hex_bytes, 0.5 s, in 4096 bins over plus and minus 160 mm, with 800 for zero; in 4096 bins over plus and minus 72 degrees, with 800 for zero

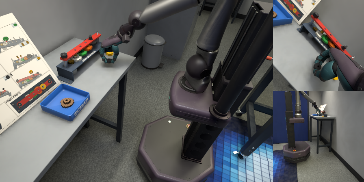R -79 496 735, 0 100 0, -99 0 13, 17, tips 15 31 124, 24 62 125, 6 64 125, -9 40 60, -21 40 55. Base. Camera 1357, 7 68 73, 99 -10 0

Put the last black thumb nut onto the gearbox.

6729373BB7FB7FE771FB28008008008008008008008008007F580B7E87FB8127E8800800800
